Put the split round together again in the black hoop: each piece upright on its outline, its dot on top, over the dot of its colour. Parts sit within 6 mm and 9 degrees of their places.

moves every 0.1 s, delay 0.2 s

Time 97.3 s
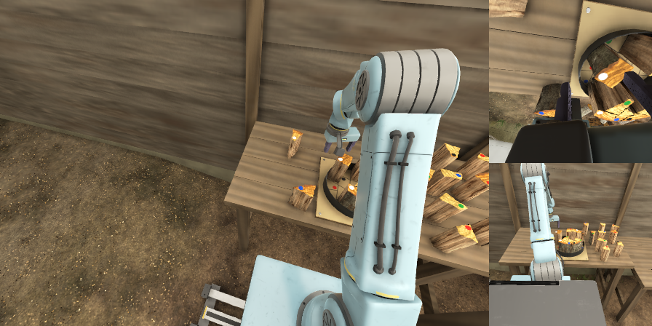C552 R574643380500600500598500521072e556544317

R460502535501466500500
R465504531500476500500
R473505523500487500500
R483505515501494501500
R489505509
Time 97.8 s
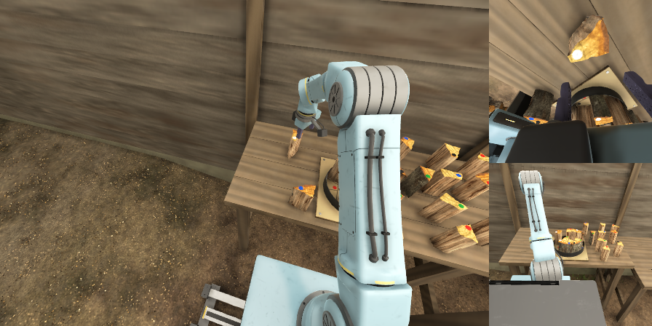C552 R555645398501600500572499569072e552555326

R496503504500500500500
hold
hold
hold
hold
R501506500500498500500
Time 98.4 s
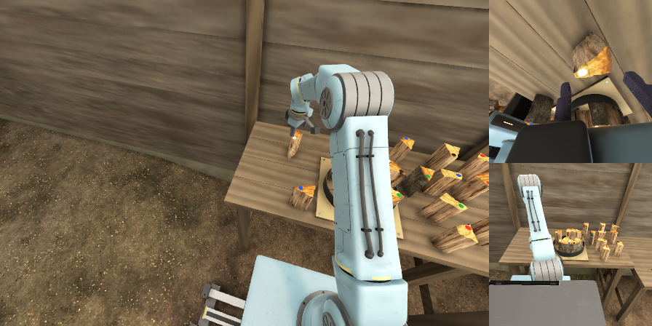C552 R552646400500600501571499571072e550557328

R501513500500497500500
R501520500500498500500
R501521500
R501517500
R500511501
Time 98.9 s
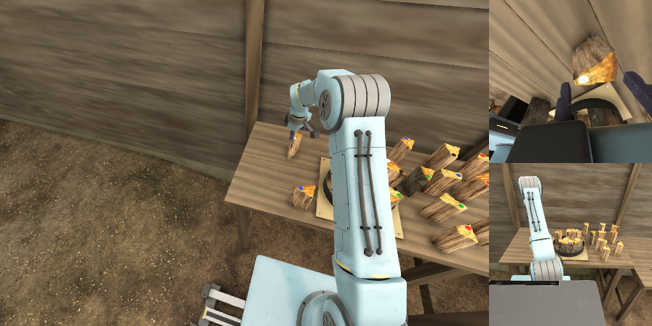C552 R552653400500600501569499573072e551559330

R500505502
R501502502
hold
hold
R500500500500500500460
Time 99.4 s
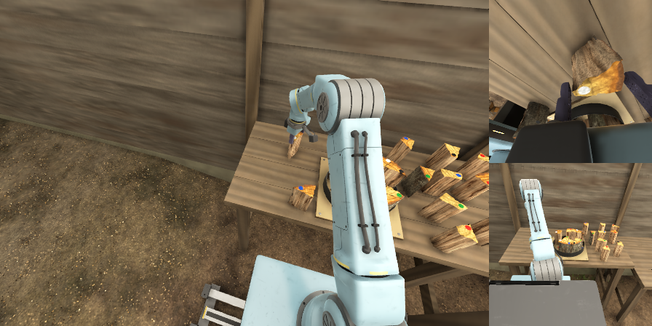C552 R553657401500600501569499573072e551562332

R500500500500500500460
R500500500500500500460
R500500500500500500490
R500500500500500500490
R500500500500500500490
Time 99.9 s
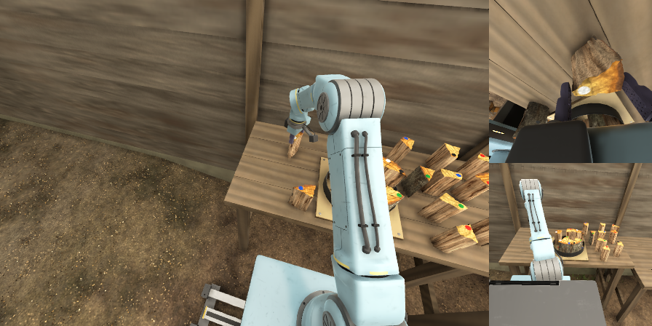C552 R553657401500600501569499573065e551562332

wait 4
R500493500
R500484499
R502468499e498484489
R505455497e499479484
R513450491500503500500e504474479
R523452484500509500500
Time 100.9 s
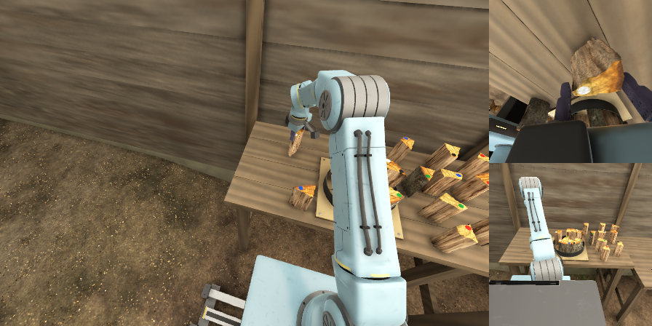C552 R553647400500600501569499573065e551556327

R533459478500517500500
R538467473500525500500
R542477470500531500500
R544484469500534500500
R546489467500536500500
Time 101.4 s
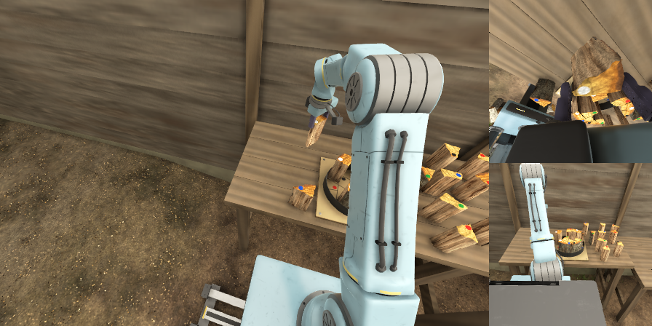C552 R569625389500600501588500548065e556541313

R547493467500537500500
R547496467499536499500
R548499467499536499500
R547500467500536500500
R546501467500534500500
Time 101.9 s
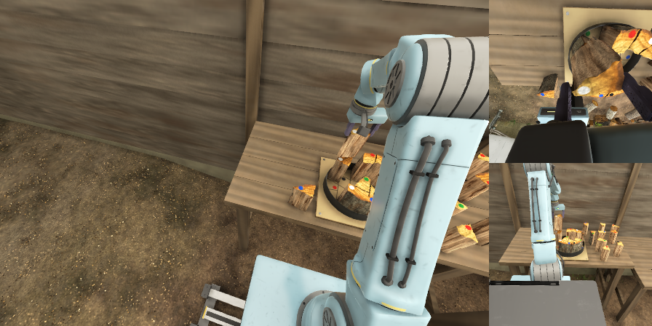C552 R594621370500600500598500480065e562534304

R546501468500529500500e510498495
R543501469500523499500
R536501474499515499500
R529500479499508500500
R519500487500503500500
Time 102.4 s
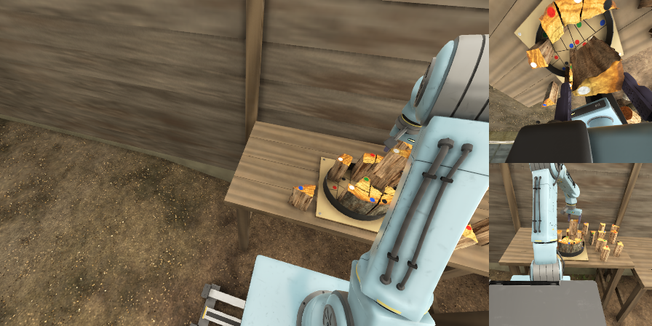C552 R619621352500600501573500432065e569533300

R511500493
R505499496
hold
hold
hold
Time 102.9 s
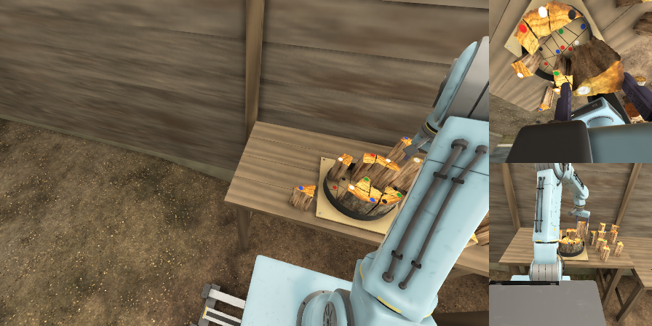C552 R626622347500600501570500428065e571533299

hold
R500502500
R500506500499500499500
R500513500
R500518500
R500522500
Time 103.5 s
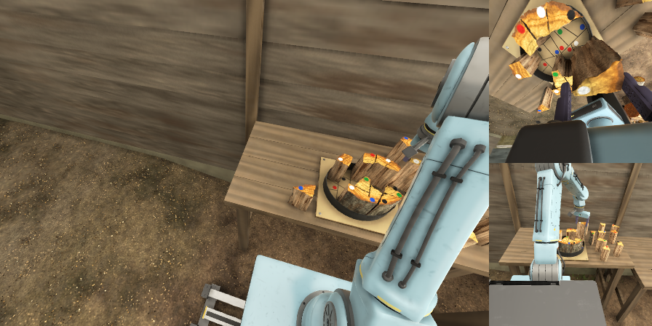C552 R626624347501600500570499429065e572533300

R500526500
R500529500
R500531499
R500529500
R500527499
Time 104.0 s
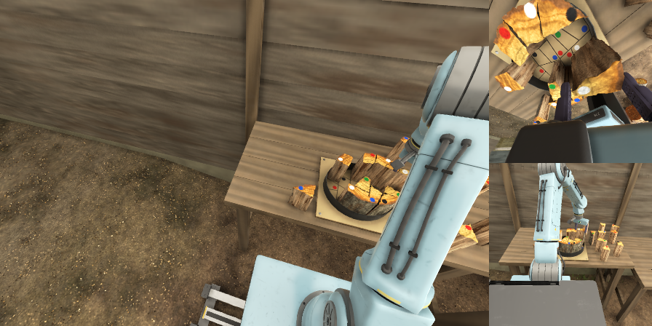C552 R626640347501600500570499429065e575539307

R500525498
R500520496
R501514496
R501509497
R500506498
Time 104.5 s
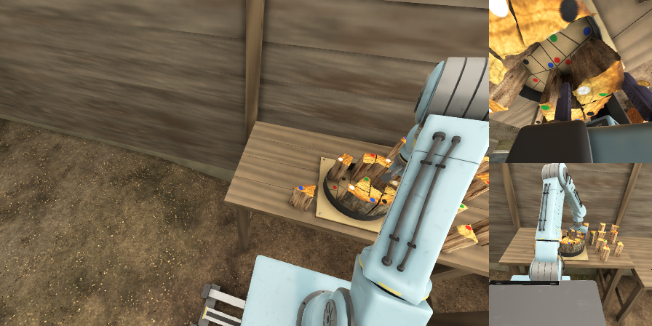C552 R627652346501600500570499428065e579544312

R499503499
hold
hold
hold
R500500500500500500510
R500500500500500500506
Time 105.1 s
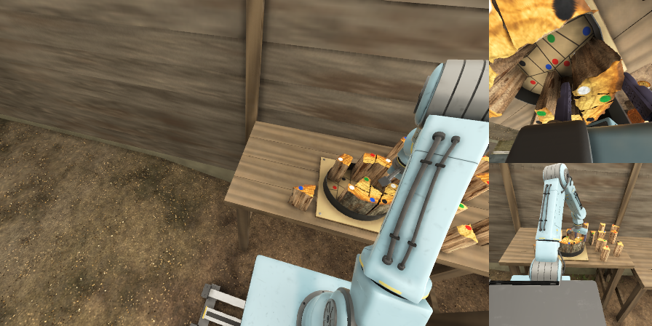C552 R626654345501600500570499429065e580545312

hold
hold
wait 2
R500498501
R499495501
R499485501
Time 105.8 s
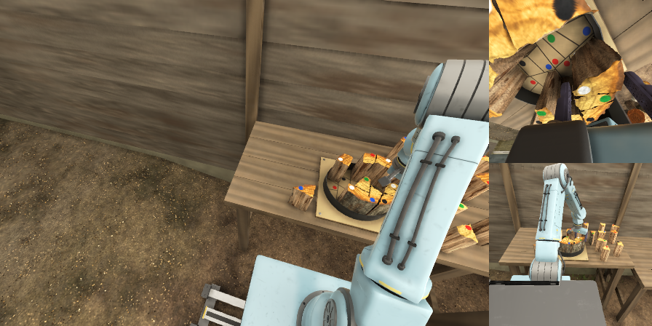C552 R626654345501600500570499429071e580545312

R502476497500500500491
R514477483500496500500
R527484468500492500482
R535491460500486501500
R536497459500480501500
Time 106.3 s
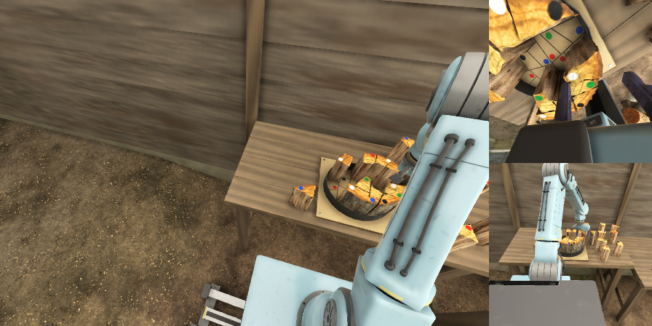C552 R632644338501600500574499433071e581539304

R536500458500478500500e527497479
R536500458500478500500
R534501460500479500500
R534503461500481500500
R528504468500486500500
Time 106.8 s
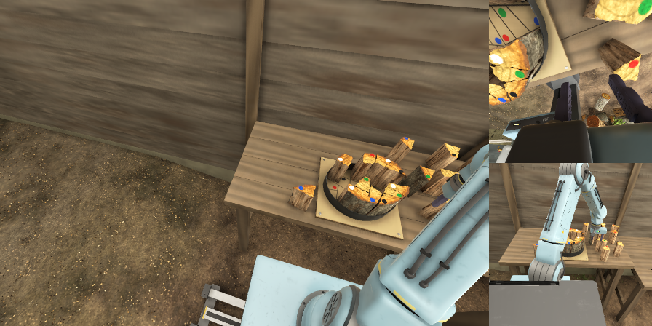C552 R652644315500600500594500467053e596537292

R520504476500493500500
R513505484500497500500
R507505491
R503503497
hold
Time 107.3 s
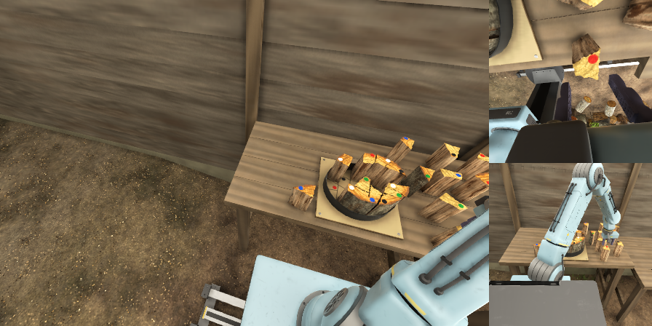C552 R662646303500600500598500481053e605539285

hold
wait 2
R500506500
R500513501500500499500
R500517501
R499517500
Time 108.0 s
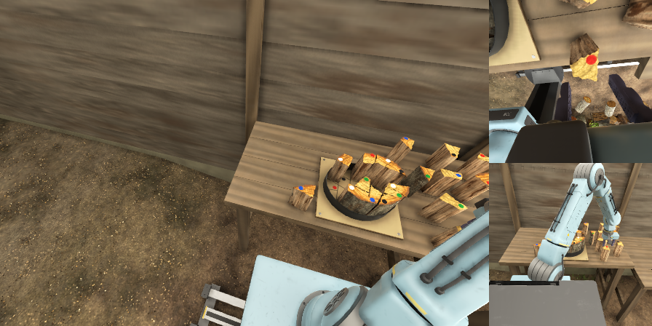C552 R662648303500600500598500480053e606540286

R501512499
R502507499
R502504500
R503502500
hold
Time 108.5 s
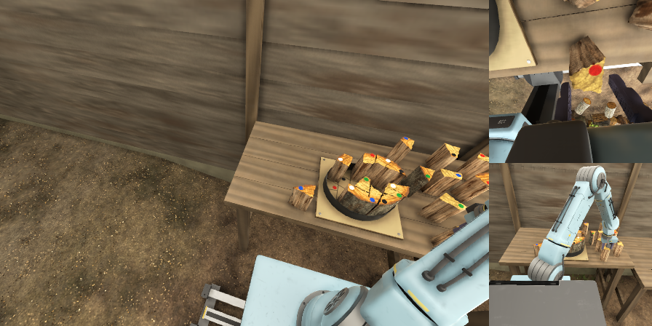C552 R662655303501600500598499481053e610544288

hold
R500500500500500500460
R500500500500500500460
R500500500500500500460
R500500500500500500460
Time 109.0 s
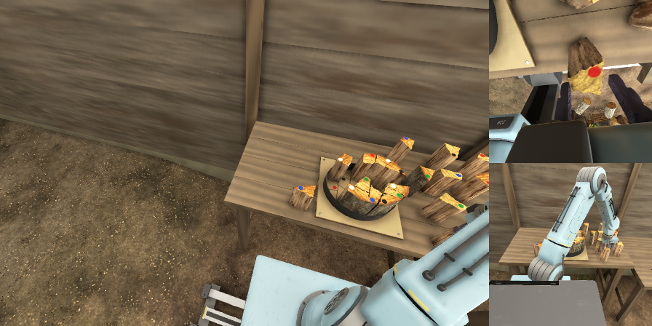C552 R663655303501600500598499481044e610544288

R500500500500500500490
R500500500500500500490
R500500500500500500490
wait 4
R500492500
R499482500
R498467501
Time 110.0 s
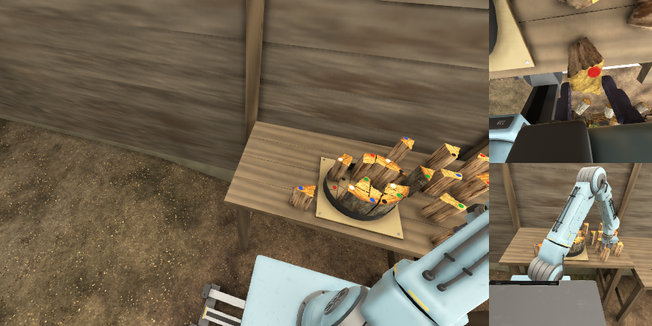C552 R663655303501600500598499480043e610544288

R496455503
R490449510500502500500
R482450517500504500500
R473458525500507500500
R465466532500510500500
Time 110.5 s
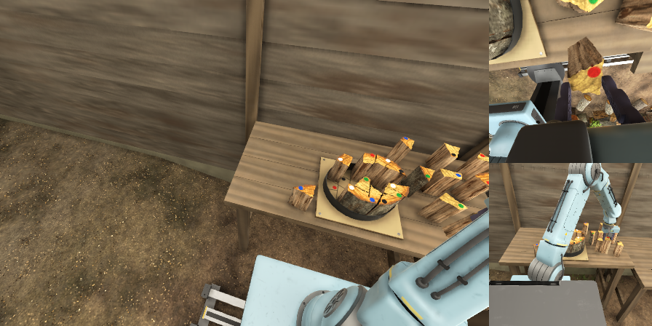C552 R658631307501600500597499477043e596533283

R460478536500511500500
R457486539500512500500
R456493540500512501500
R457498539500511500500
R457501539500511500500
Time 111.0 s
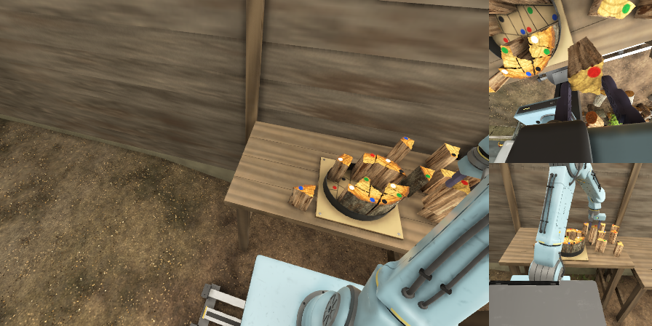C552 R637619327501600500590499457043e580527285

R460501536500509500500
R467501531500506500500e483503513
R472501525500504500500e485503512
R482501516
R491500508
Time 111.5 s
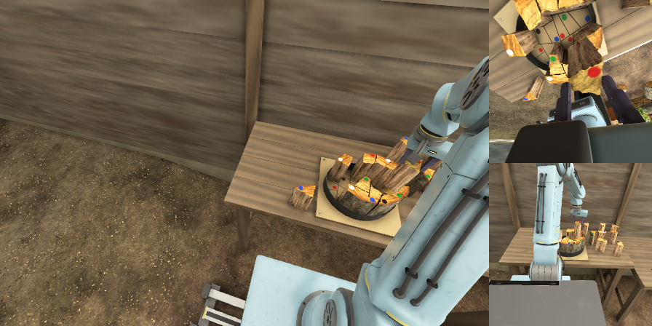C552 R617620345501600499583499444043e570528292

R496500504
R498500502
R499500501
hold
hold
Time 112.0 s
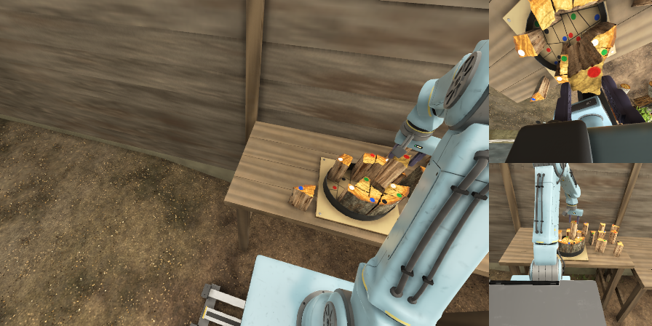C552 R614620348501600500583499444043e569529293

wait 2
R500501500
R499505500
R499510500
R500514500
R501522500
R500529500
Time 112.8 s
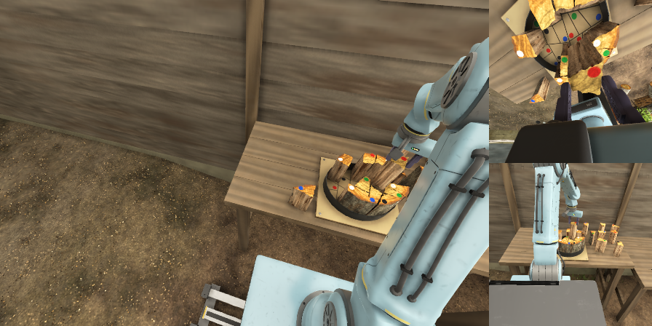C552 R614624348501600500583499444043e569530295

R500531500
R500531500
R500531499
R500527499
R498521496
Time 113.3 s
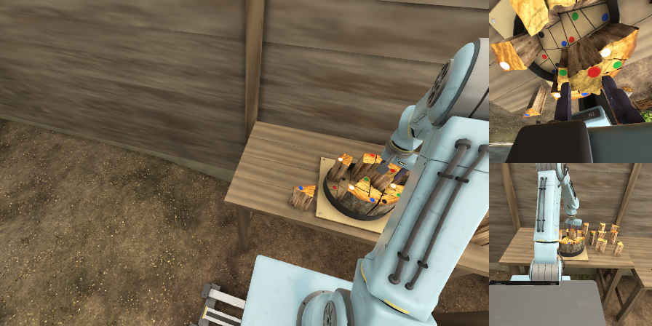C552 R614639348501600500583499444043e572534301

R496516493
R496511492
R497508494
R499505497
R500503500
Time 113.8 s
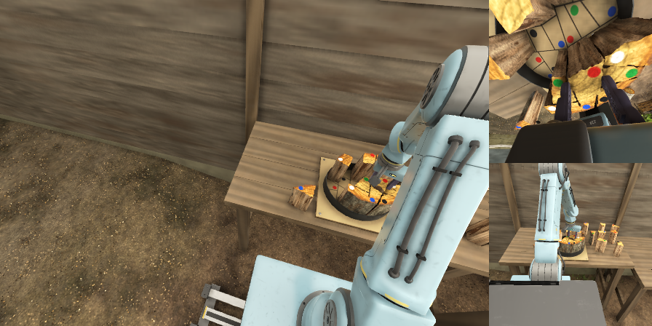C552 R612649345501600500583499444043e575538306

R500501500
hold
R500500500
hold
R500500500500500500510
R500500500500500500506
hold
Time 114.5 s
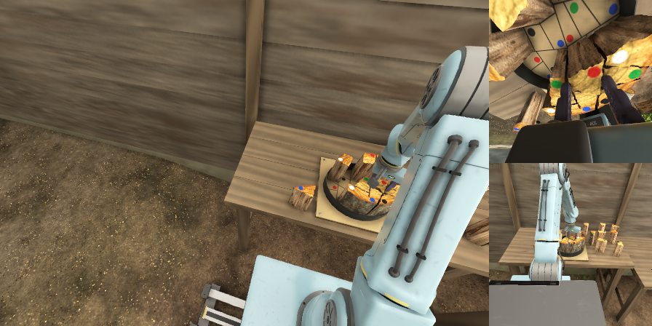C552 R612651345501600500583499444043e575538306

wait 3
R500499500
R499496501
R500488505500501500500
R503482511500503500507
R508484526501512500500
